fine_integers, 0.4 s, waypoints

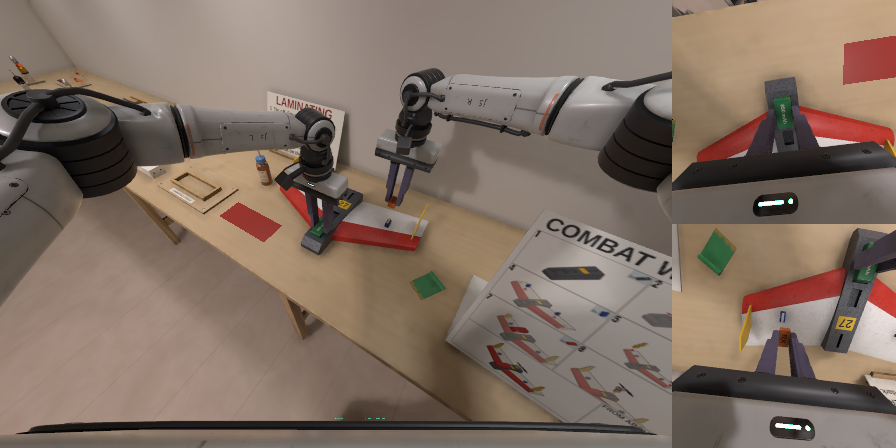R 594 -155 103, 0 0 -100, 54 84 0, 19. L 542 39 57, 0 0 -100, 53 85 0, 30. Base. Head 0 49. Camera 148 0 505, 66 0 -75, 0 -100 0
59371,-15493,10300,-8801,-30153,6,1872,54152,3937,5652,8720,30125,-44,2994,0,0,0,9,8491

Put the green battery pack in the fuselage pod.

59391,-15407,10358,-8801,-30154,7,0,54258,3948,5181,8706,30117,-26,0,-52,50,-10,-14,8481
